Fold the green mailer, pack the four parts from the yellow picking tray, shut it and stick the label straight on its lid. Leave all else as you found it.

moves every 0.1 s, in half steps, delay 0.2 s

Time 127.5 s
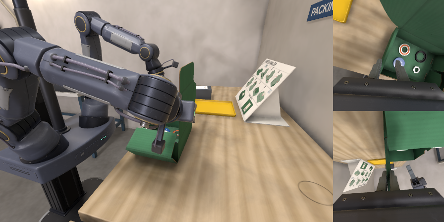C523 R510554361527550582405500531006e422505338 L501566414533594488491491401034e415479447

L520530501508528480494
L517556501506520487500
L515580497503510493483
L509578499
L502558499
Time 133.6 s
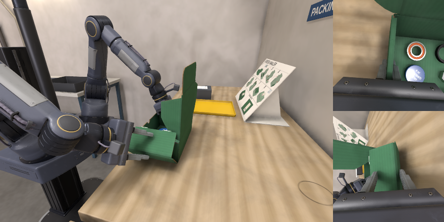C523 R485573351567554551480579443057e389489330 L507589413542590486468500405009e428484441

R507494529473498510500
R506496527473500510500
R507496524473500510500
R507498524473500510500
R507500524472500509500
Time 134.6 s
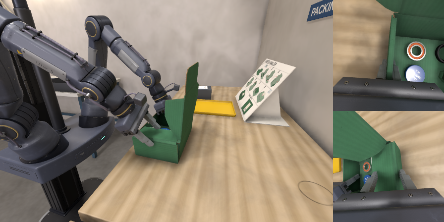C523 R489572362555581520470541414057e391481351 L507589413542590486469500405009e427484441

hold
hold
hold
R502504503487498506500
R505510504472498512500
R504510507464500511500
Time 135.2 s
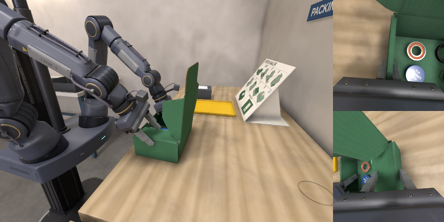C523 R489573362554582517469538413057e393481356 L507589413542590486469500405009e427484441

R501510504466500510496
R498512501466500510500
R499514498469500511493e521512582
R499516498480500506500e517510556
R498520497492500503494
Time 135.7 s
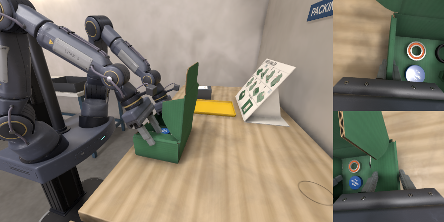C523 R490576363545589491468506406050e399481377 L507589413542590486469500405009e427484441

R496524493
R497532492500500500497
R497528495
R496528498
R497528499
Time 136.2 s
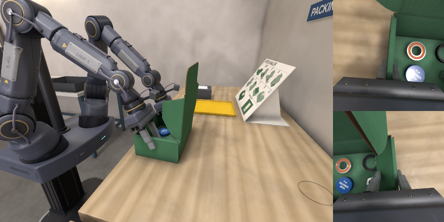C523 R490582361543589485468500405041e402483379 L507589413542590486469500405009e427484441

R499524498500500500493
R498514497
R498506494500500500490
R497502492500500500490
R498500494500500500490
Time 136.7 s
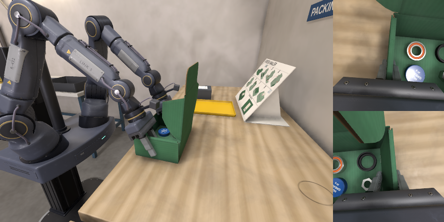C523 R489588361543589485468500405028e405485379 L507589413542590486469500405009e427484441

R497500492500500500490
R498500497500500500492
R498500497500500500493
R499500498500500500495
R499506498500500500495
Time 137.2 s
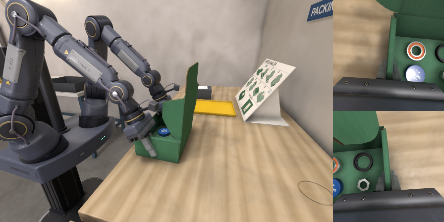C523 R489588359543589485468500405009e405484377 L507589413542590487469500405009e427484441

R502512499500502500495
hold
hold
hold
hold
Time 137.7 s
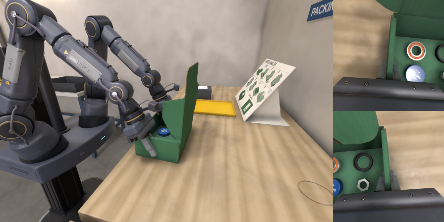C523 R489588359543589486468500405009e406484377 L507589413542590487469500405009e428484441

R503518498500500500500 L502510499
R503522498500500500510 L504514499498502497510
R503530498500500500505 L504522499498502497505
R503538498 L504528499
R503542498 L504532499
R505538497 L504534499
hold
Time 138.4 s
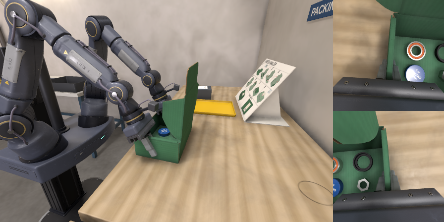C523 R489588359543589486468500405013e407485377 L507589413542590486468500405013e429485441

R507532496
R507530496497500495500
hold
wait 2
R508530494
hold
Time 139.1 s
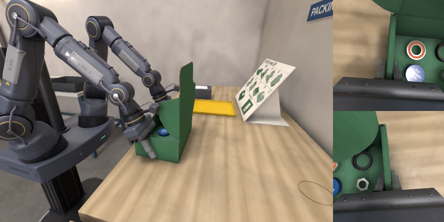C523 R488590359541590487468500405014e407485376 L507590413540590486468499405014e429485441

hold
R508520494 L506524501
R508510494 L506518501
R508502494 L506512501
R507492496498500494512 L506510501
R506486498
R502478499498500497516
R491460504
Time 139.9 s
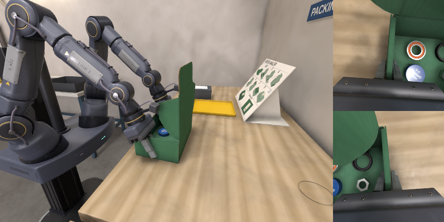C523 R489589359542590486468500405014e406485376 L507589413541590486468500405014e428485442

R480442506 L504512499
R470420505
R466410503503502501540
R476428497511508505540
R491460487519516511532
